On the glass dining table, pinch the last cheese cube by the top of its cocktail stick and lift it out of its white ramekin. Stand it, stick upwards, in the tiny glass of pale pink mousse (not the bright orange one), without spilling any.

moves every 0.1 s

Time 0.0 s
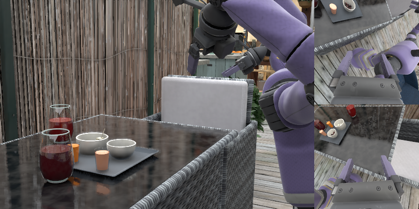C510 R558535598416554498503509600068e624552575 L520514444494567574582461542068e563518392

R501499499 L501500499
L500500499
L496502499501499499500
L489505498502497497500e490506499
L482508497503495496500e483511498
L474513498504493494500e478514499
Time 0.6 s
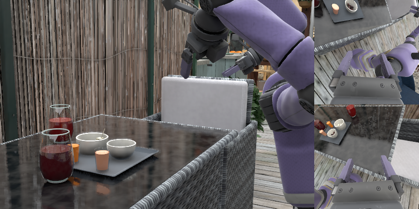C510 R558535598416554498503509600068e624552575 L515516444494566575578457545068e559521392

L468518501504491492500e472516501
L462523506503490490500e465519504
L457528512502490488500e461520508
L454534519500489487500e458520513
L454538528497489487500
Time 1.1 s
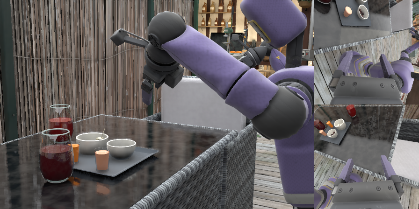C510 R558535598416554498503509600068e624552575 L493530449493563577558440554068e540531395

L456540538494489487500e452519527
Re500498500 L459542546491489489500e454515534
L463543553488490492500e457510540
L469539558485491496500e459504547
L475535561483491501500e464499552
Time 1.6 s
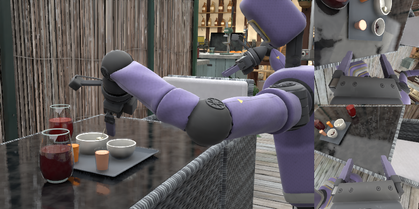C510 R557535598416554498503509600068e624552575 L471553474494577563535443574068e516537414

L479529561482492507500e471496555
L484522559483493511500e478493556
L487515555484494515500e484490557
L489507551485495519500e491488555
L492500547488496522500e497487550
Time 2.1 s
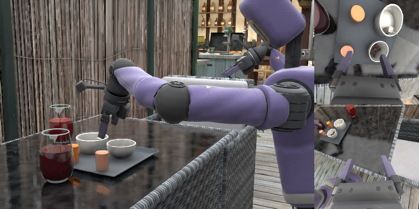C510 R558535598416554498503509600068e624552575 L461565506470589534533477591068e505533443

L494494543491498523500e502486545
L496489538493499522500e505487542
L498486532495500520500e506491537
L500486526497501517500e507493528
L501488520498501514500e507494522
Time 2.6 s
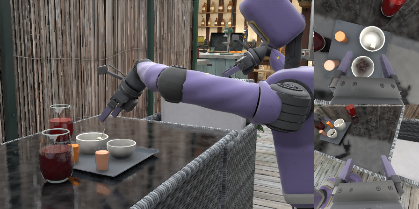C510 R558535599416554498503509600068e624552575 L459560526438576522536503593068e507526462

L501491513499501510500
L501495506500501505500
L501498501500500502500
hold
hold
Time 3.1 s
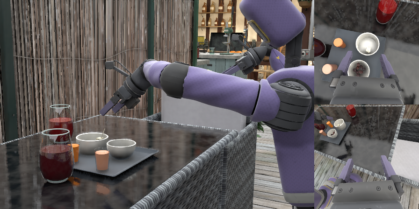C510 R558535598416554498503509600068e624552575 L459557530431569521536508593068e508525466

hold
hold
L501499497
L502499496
hold
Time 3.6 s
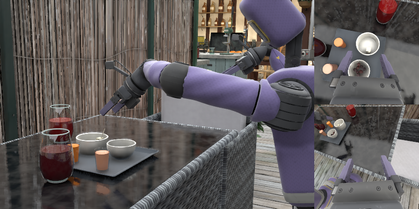C510 R558535598416554498503509600068e624552575 L459557530431570521536508593068e508525466

hold
L501501498501500500460
L500509500502499500460
L498517502502498499460
L496521504503497499467
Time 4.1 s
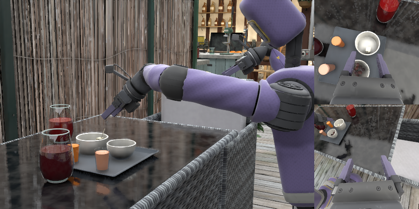C510 R558535598416554498503509600068e624552575 L458561530431570521535506594042e508527466

L496522504503497499500
L496519503503498499500
L495515502
L495511502501499500500
L496507501
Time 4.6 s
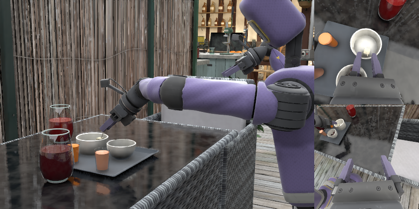C510 R558535598416554498503509600068e624552575 L455571533431570521531502595024e509533470

hold
hold
L501499497500500500476
hold
hold
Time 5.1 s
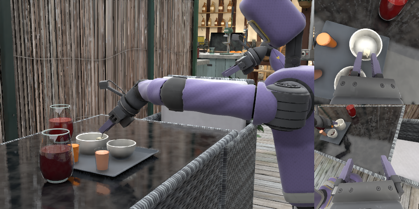C510 R558535598416554498503509600068e624552575 L454572533431570521531502595014e509534471

hold
hold
hold
hold
hold
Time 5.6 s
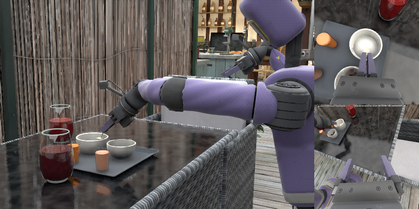C510 R558535598416554498503509600068e624552575 L454572533431570521531502595002e509534471

L501491498
L501482498
L502473498
L502468497
L502464492500499499500
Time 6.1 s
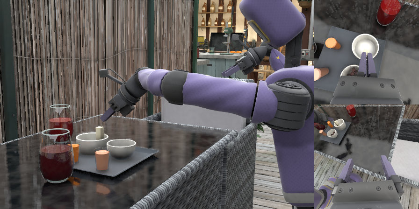C510 R558535598416554498503509600068e624552575 L454562533431570521531502595002e509529471

L502465485499498497500
L503476472498497495500
L504489460497496494500
L504497455497495493500
L504501454497494492500
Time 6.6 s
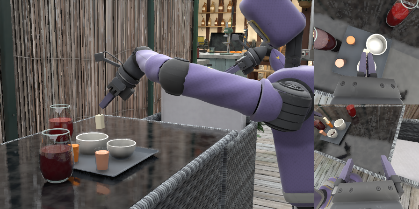C510 R558535598416554498503509600068e624552575 L456551518437576515525502597002e507522458

L504502455497494492500
L504502455497495493500
L504504459497496494500e500499475
L504506465498497495500
L503508475499498497500
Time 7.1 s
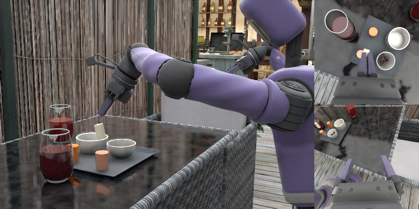C510 R558535598416554498503509600068e625552575 L458553496446584506518504598002e507522442

L501509485499499498500
L500507493
L501503497
hold
hold
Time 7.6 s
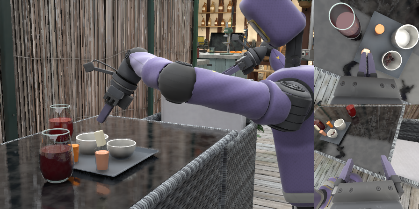C510 R558535598416554498503509600068e625552575 L458556492447585505517505598002e507523439

hold
L500504499
L500509500
L501511499
L502511499
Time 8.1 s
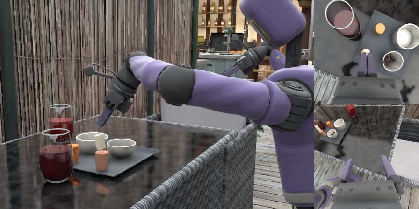C510 R558535598416554498503509600068e625552575 L458559492447585505517505598002e507524439

L502509498
L501508498
L501507499
L501505499
L501503499
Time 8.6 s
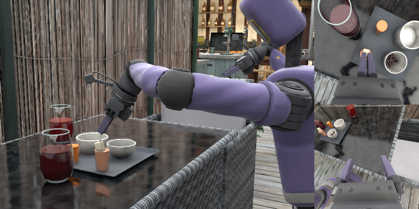C510 R558535598416554498503509600068e625552575 L458563492447585505517505598002e507526438

L501503498
hold
L501500499
hold
hold
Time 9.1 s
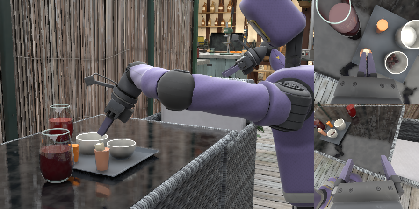C510 R558535598416554498503509600068e625552575 L459564492447585505517505598002e507527438

hold
hold
hold
hold
hold
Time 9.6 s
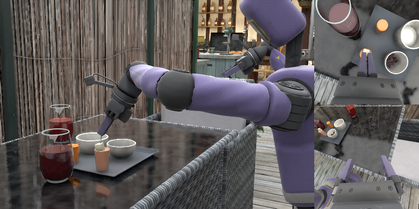C510 R558535598416554498503509600068e625552575 L459564492447585505517505598002e507527438

L500499499500500500517
hold
hold
hold
hold
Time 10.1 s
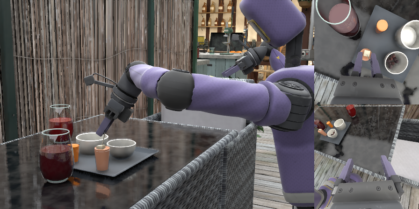C510 R558535598416554498503509600068e625552575 L458564492447585505517505598019e507527438

hold
L502496499
L504490498
L507482498500500502509
L510475498500500505500
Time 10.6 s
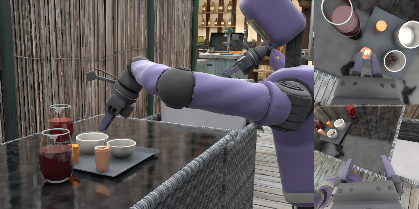C510 R558535598416554498503509600068e625552575 L460560492446584505517505598019e507525438

L512471497501500507515
L512470497501500507500
L511474498501500506506
L509480498500500505500
L506487498500500503500
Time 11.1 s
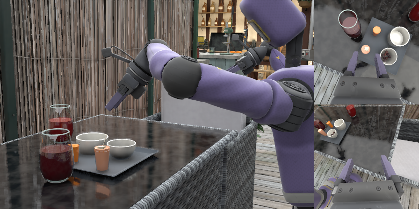C510 R558535598416554498503509600068e624552575 L466546492436577506516506598040e509520435

hold
hold
L501500499
hold
hold
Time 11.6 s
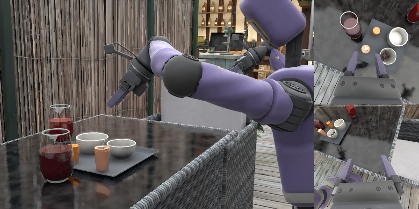C510 R558535598416554498503509600068e625552575 L466545492436577506516506598040e509519435

hold
hold
hold
hold
hold
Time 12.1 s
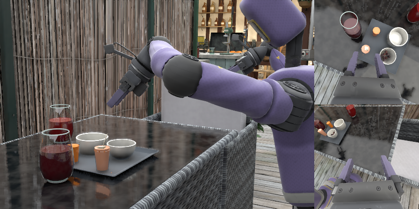C510 R558535598416554498503509600068e624552575 L466545492436577506516506598040e509519435

hold
hold
hold
hold
hold
